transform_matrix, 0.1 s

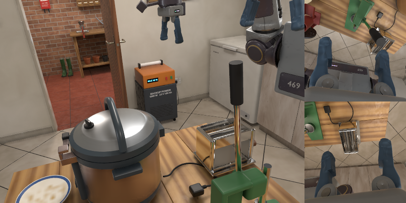R 314 -348 489, 0 0 -100, 0 -100 0, 72. L 367 22 560, 0 0 -100, 0 -100 0, 72. Base. Camera 694 258 603, -40 -82 -41, -88 47 -8
right matrix: 1.000 0.000 -0.001 0.314 0.000 -1.000 0.000 -0.348 -0.001 0.000 -1.000 0.489; gripper: 0.072
left matrix: 1.000 -0.001 0.001 0.367 -0.001 -1.000 -0.002 0.022 0.001 0.002 -1.000 0.560; gripper: 0.072
base: 0.000 0.000 0.000

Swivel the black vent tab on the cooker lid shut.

right matrix: 1.000 0.000 0.000 0.314 0.000 -1.000 0.000 -0.347 0.000 0.000 -1.000 0.489
left matrix: 1.000 0.000 0.000 0.368 0.000 -1.000 0.000 0.022 0.000 0.000 -1.000 0.560
base: -0.004 -0.015 0.111
